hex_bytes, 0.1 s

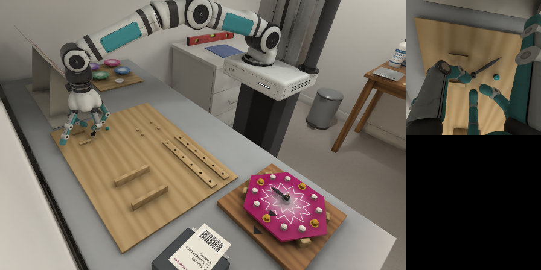R -352 534 709, 0 100 0, 100 0 -8, 24, tips 0 -20 133, 113 -37 129, 11 16 132, -12 16 133, -112 -37 129. Base. Camera 1378, 5 60 80, 100 -8 0

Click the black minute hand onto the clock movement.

800803821800800800D96800800800800800800800800800800800800800800800800800800
